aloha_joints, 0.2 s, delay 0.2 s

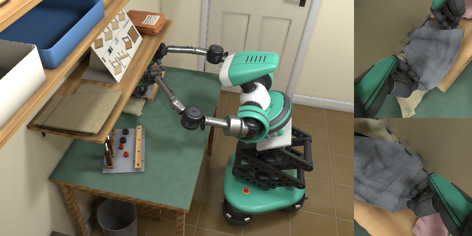R joints 128 27 -87 54 84 -62 14, 821 -162 43, 4 1 -100, 96 26 5, 0, tips 16 37 123, 21 51 126, 4 51 125, -12 47 122, -28 49 109. L joints 132 21 -88 64 81 -66 26, 773 42 72, 4 -1 -100, -94 35 -4, 0, tips 16 -41 123, 22 -52 125, 4 -50 124, -12 -47 122, -28 -49 109. Torso joints 18. Base. Camera 196 1478 1286, 18 -72 -67, -97 -25 0
[2.311, 0.361, -1.531, 1.117, 1.418, -1.150, 0.451, 0.00, 0.016, -0.041, 0.123, 0.022, -0.052, 0.125, 0.004, -0.050, 0.124, -0.012, -0.047, 0.122, -0.028, -0.049, 0.109, 2.242, 0.476, -1.526, 0.948, 1.466, -1.076, 0.241, 0.00, 0.016, 0.037, 0.123, 0.021, 0.051, 0.126, 0.004, 0.051, 0.125, -0.012, 0.047, 0.122, -0.028, 0.049, 0.109, 0.018, 0.000, 0.000, 0.000]

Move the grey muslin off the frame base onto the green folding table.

[2.312, 0.362, -1.531, 1.119, 1.418, -1.150, 0.452, 0.00, 0.018, -0.057, 0.116, 0.020, -0.040, 0.120, 0.005, -0.047, 0.122, -0.012, -0.047, 0.122, -0.027, -0.049, 0.109, 2.259, 0.479, -1.515, 0.950, 1.468, -1.102, 0.238, 0.00, 0.017, 0.055, 0.116, 0.019, 0.037, 0.120, 0.004, 0.045, 0.123, -0.012, 0.048, 0.122, -0.028, 0.049, 0.109, 0.018, 0.000, 0.000, 0.000]
